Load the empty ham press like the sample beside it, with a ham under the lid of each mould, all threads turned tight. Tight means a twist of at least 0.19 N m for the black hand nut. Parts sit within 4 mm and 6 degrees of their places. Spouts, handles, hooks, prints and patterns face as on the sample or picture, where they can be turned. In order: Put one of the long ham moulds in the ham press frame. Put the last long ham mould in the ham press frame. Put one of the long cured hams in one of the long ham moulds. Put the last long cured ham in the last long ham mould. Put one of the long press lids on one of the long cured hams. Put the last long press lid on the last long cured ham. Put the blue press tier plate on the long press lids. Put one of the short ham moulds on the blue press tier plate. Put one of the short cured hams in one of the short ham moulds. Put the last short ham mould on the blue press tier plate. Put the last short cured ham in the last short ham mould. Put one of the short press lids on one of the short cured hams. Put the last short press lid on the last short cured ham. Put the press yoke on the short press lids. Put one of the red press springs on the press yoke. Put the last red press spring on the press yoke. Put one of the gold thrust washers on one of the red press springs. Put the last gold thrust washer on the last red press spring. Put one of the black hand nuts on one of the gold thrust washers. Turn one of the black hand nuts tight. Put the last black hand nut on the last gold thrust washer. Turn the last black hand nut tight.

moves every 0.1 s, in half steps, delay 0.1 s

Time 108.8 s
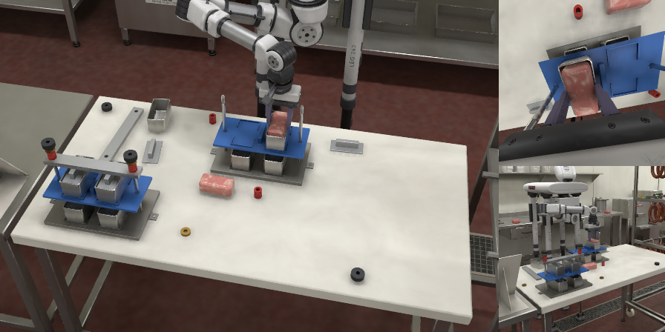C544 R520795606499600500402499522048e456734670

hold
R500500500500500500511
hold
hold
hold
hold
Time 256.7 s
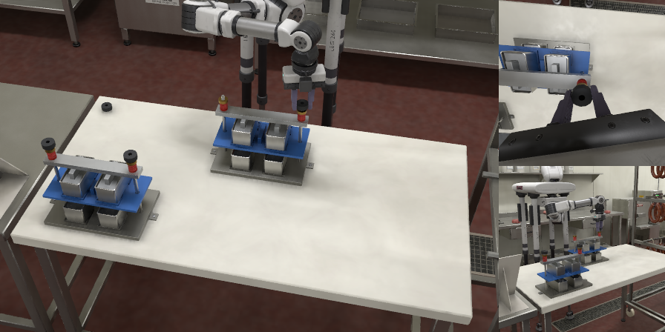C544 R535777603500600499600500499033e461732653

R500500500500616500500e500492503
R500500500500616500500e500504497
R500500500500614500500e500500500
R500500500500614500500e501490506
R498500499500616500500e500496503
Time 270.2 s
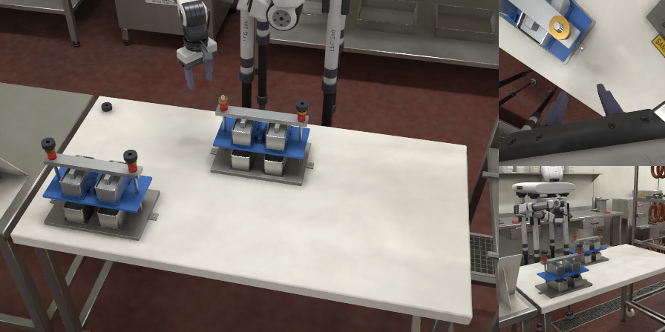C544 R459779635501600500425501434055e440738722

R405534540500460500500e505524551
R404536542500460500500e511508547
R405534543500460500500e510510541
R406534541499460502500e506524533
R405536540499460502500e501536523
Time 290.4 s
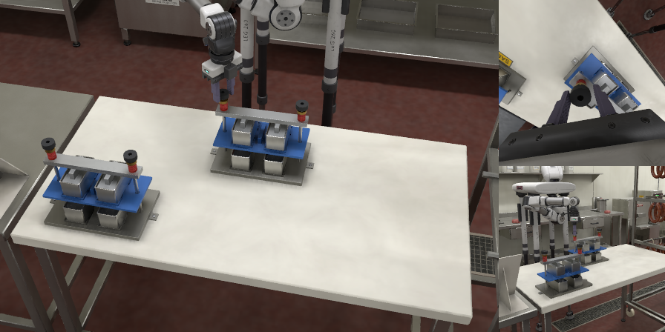C544 R480777615500600500573500569042e445723698

R500500500500482500500
R500502500500464500500
R501502498500430500500e487534491
R501502498500400500500
R500500500500386500500
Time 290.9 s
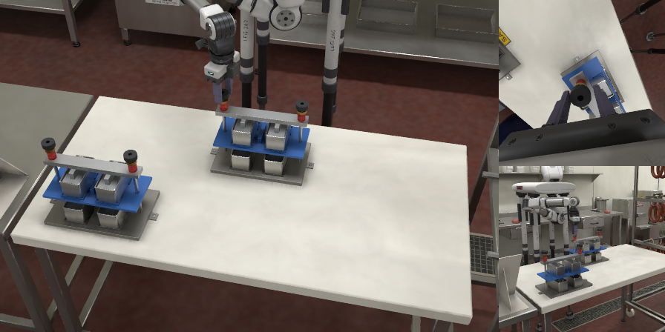C544 R480777615500600500543500590042e444726697

R500500500500384500500
R500500500500384500500e487548483
R500500500502384501500e495518494
R500500500502384501500
R500500500500384500500e500500500
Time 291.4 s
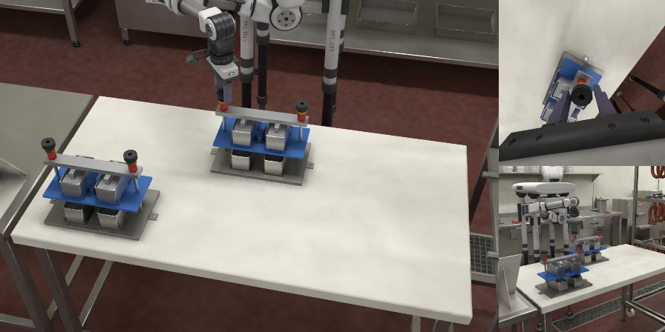C544 R480777615499600500444500583042e441736694

R500502500501382498500e500500500
R500500500500382500500e499502502
R500500500500384500500e500500500
R500500500500384500500e500500500
R500500500500384500500e502492504
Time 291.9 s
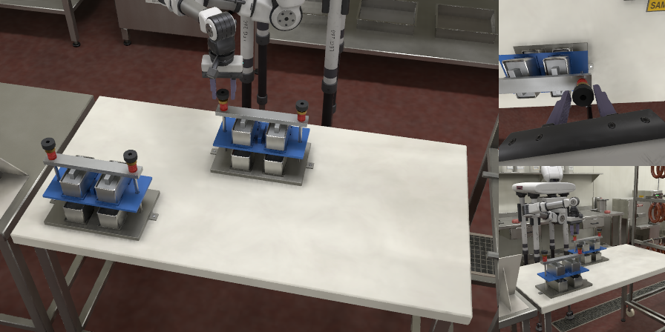C544 R480777615499600500400499493042e441737694

R500500500501382498500
R500500500501382498500e500498500
R500500500500382500500e500500500
R499500502500384500500e503486507
R500500500500384500500
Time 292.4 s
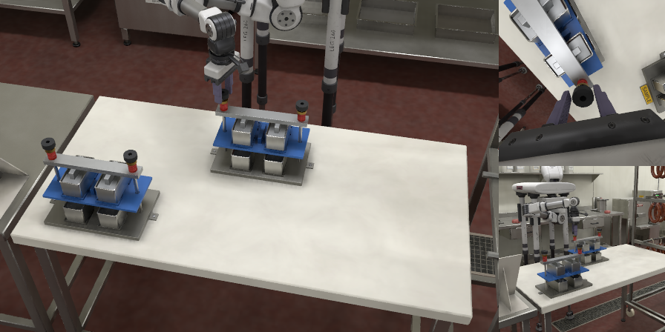C544 R480777615499600500456500410042e441736694

R500500500500384500500e500500500
R501500498501382498500e499500502
R500500500501384498500e498504499
R500500500500384500500e499502502
R500500500500384500500e500500500
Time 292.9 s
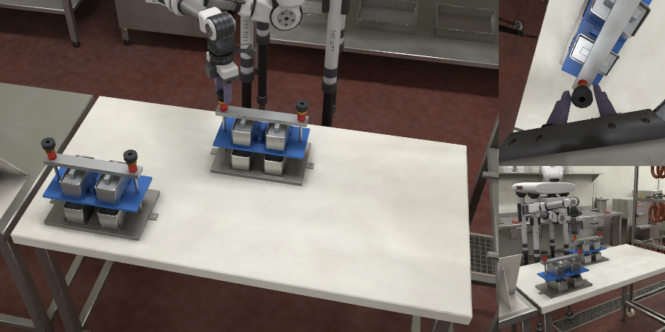C544 R480777615500600500555500417042e440737694

R500500500500384500500e503490502
R501500498500392500500
R500500500500408500500
R500500500500444500500
R499500502500478500500
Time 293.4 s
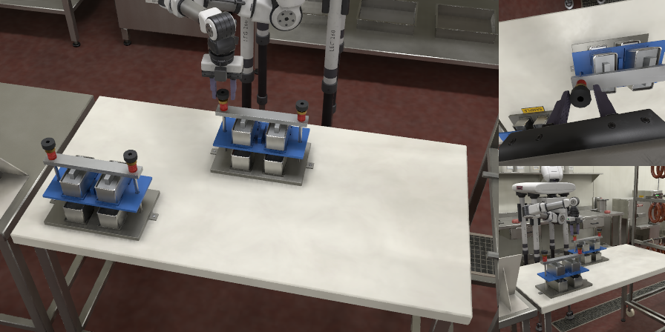C544 R480777615500600500600500494042e440738694

R500500500
R500500500500500500480
hold
hold
hold
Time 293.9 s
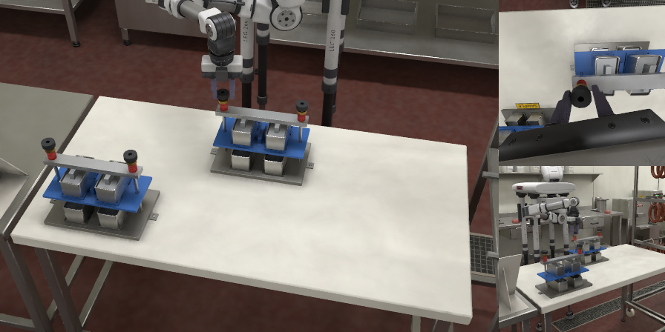C544 R479777615499600500600501498033e440740693

hold
hold
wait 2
R503500500500526500500
R503500500500554500500
R503500500500584500500e507466510
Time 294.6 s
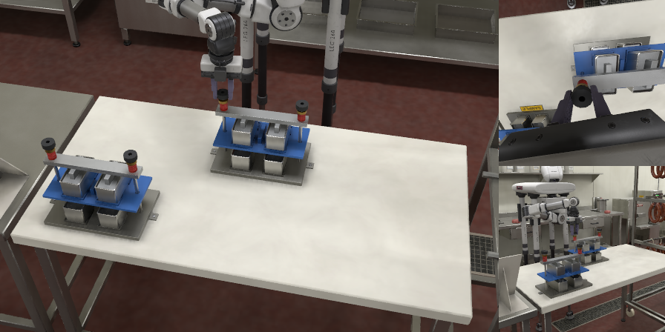C544 R479777615499600500599501486032e440739694

R503500500500604500500
R503498500500614500500
R502498501500614500500e515454513
R502498501500614500500e510470510
R502498501500614500500e505486503
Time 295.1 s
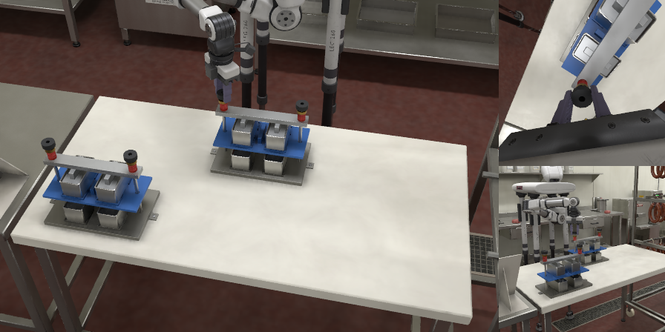C544 R480777615500600500548500412032e443729696

R502498501500614500500e500498500
R502498501500616500500e501498498
R502498501500616500500e497510498
R500498503500614500500e500502500
R500498503500614500500e498504503
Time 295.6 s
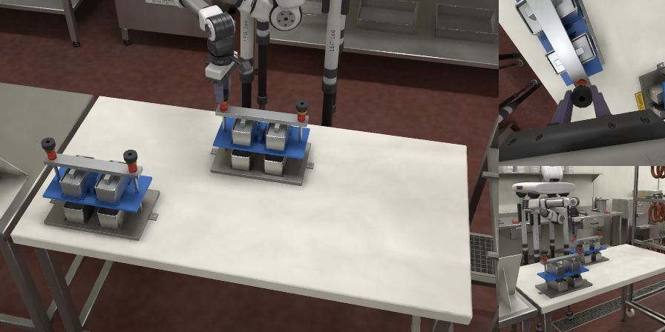C544 R480777615500600500450500414032e443728697

R500498503500616500500e502496501
R502498504500616500500e498504499
R502498504500614500500e503492502
R502498504502614501500e498504499
R502498504502614501500e502496501
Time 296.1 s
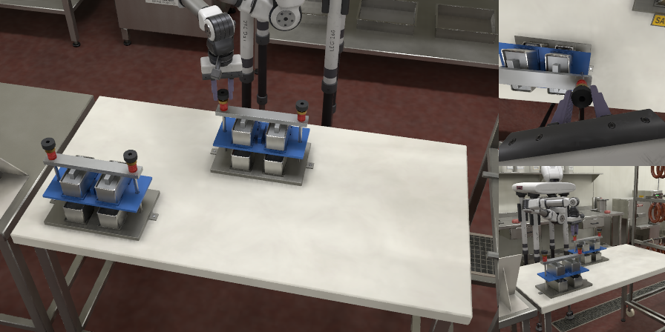C544 R480777615500600500400500498032e443728697

R502498504500614500500e498504499
R504498505502614501500e502494501
R504498505502616501500e500504497
R505498503500616500500e503496500
R505498503500614500500e500504497
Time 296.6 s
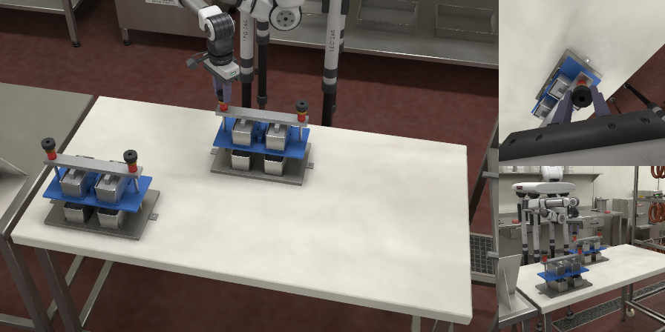C544 R479777615500600500447500585032e443728697

R505496503500614500500e503494500
R505496503500614500500e500502497
R505496503500608500500e503494500
R506496502500580500500
R504496501500550500500
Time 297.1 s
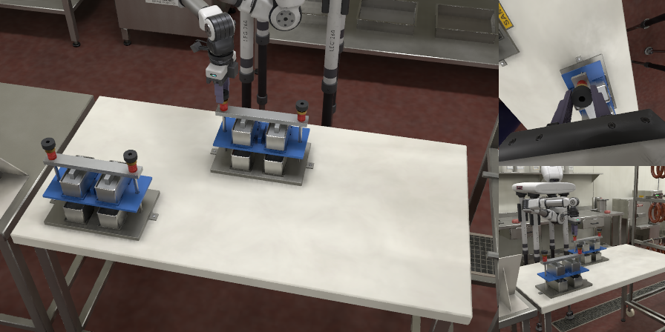C544 R479777615500600500534500594032e443728697

R504496501500534500500
R504496501500530500500
R504496501500530500500
R504496501500526500511
R504496501500516500500
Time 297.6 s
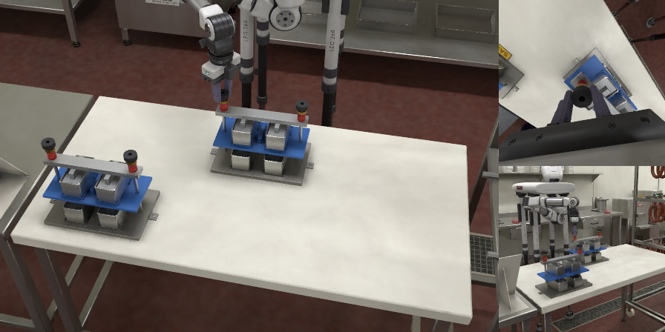C544 R479777615500600500568500574032e445724698

hold
hold
hold
hold
R500500500500498500500
R500502500500484500500
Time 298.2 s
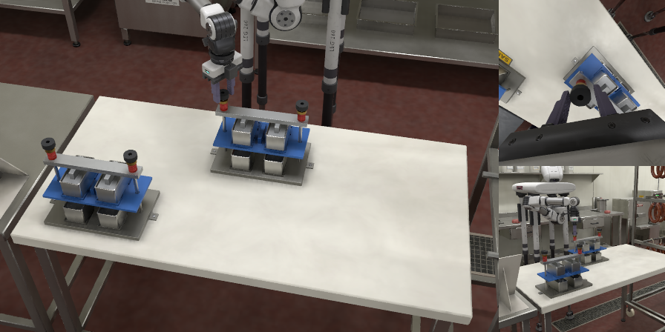C544 R480777615500600500571500570043e445722698

R500502500500464500500
R500502500501430498500e485536490
R500502500501400498500
R500502500500386500500
R500500500500384500500
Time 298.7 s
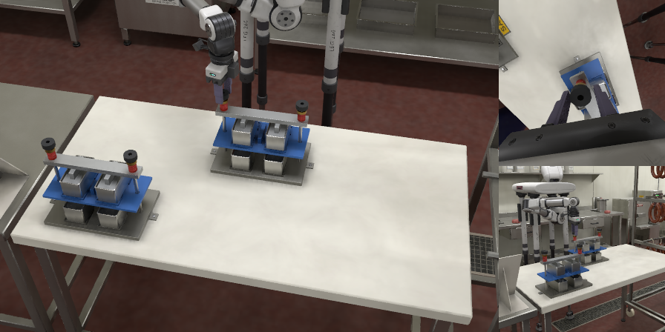C544 R480777615500600500532500595043e443729697

R500500500500384500500
R500500500500384500500e494524491
R500500500500384500500e498510496
R500500500500382500500e498508496
R500500500500382500500e500500500
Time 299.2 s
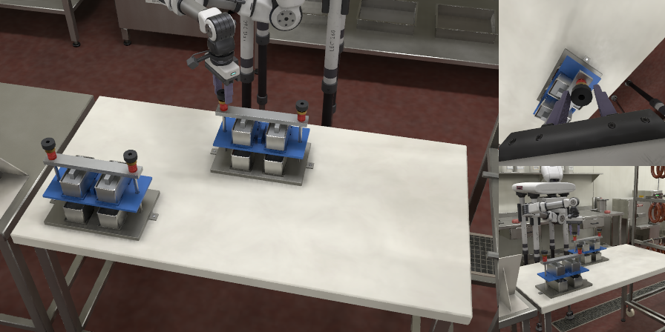C544 R480777615500600500435500576043e441736694

R500500500500384500500e500500500
R500500500500384500500e502492504
R501500498500382500500
R500500500500384500500e500496503
R500500500501384498500e499502502
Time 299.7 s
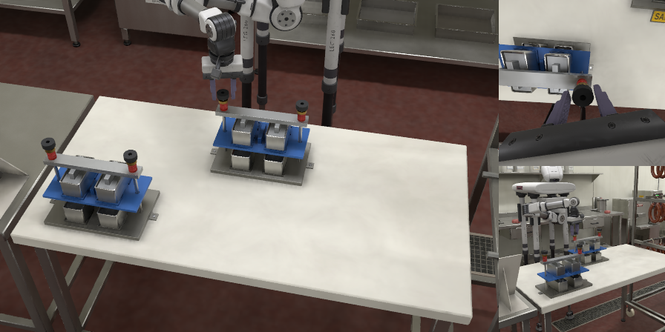C544 R480777615499600500402499481043e441737694

R499500502500384500500e502490504
R500500500500382500500e500504497
R500500500500382500500e500498500
R501500498501384498500e500500500
R500500500501384498500e498506499
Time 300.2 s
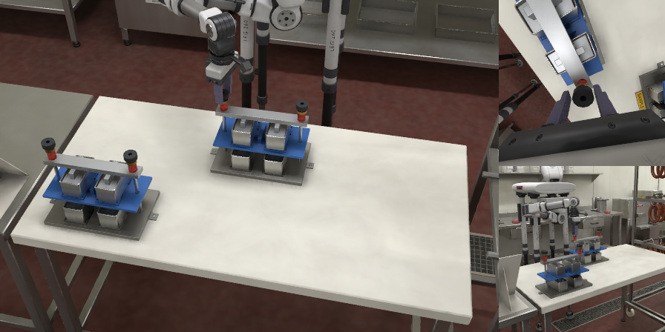C544 R480777615499600500468500405043e440737694

R500500500500382500500e500502500
R500500500500382500500e500500500
R500500500500384500500e502490504
R500500500501384498500
R500500500500386500500e500500500
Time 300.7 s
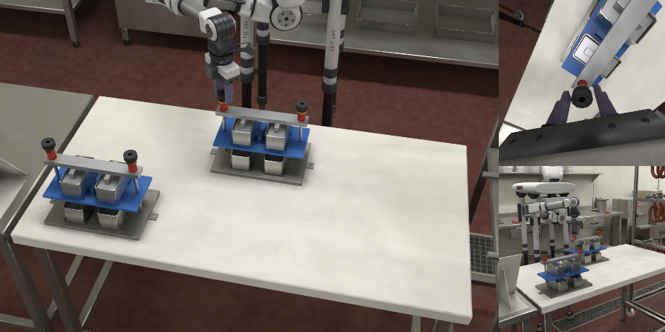C544 R480777615500600500557500418043e441736694

R500500500500392500500e500500500
R500500500500408500500
R500500500500444500500
R500500500500478500500
hold
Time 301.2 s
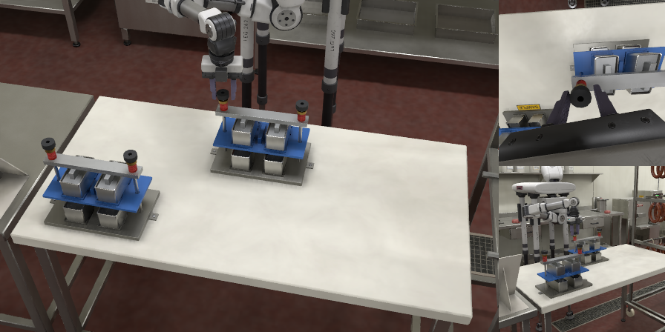C544 R480777615500600500600500498043e440739694

R500500500500500500479
hold
hold
hold
hold
